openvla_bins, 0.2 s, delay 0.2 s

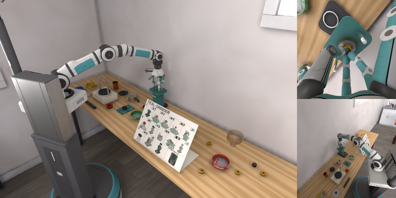R 81 -120 1721, 5 86 51, 94 -21 27, 6, tips 0 -11 146, 113 -37 129, 7 8 146, -7 9 147, -113 -36 129. Base. Camera 983, -4 -86 -51

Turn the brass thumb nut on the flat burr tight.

128 123 125 129 162 150 10 128 128 128 128 128 128 128 128 128 128 128 128 128 128 128 128 128 128
